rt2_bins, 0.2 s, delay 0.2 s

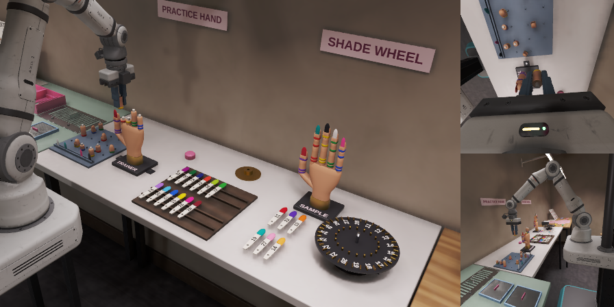R 550 170 984, 1 0 -100, 100 1 1, 18. Base. Camera -358 -896 1558, 72 49 -49, 58 -82 4

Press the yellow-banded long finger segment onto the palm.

0 115 103 139 128 128 128 255 128 128 128
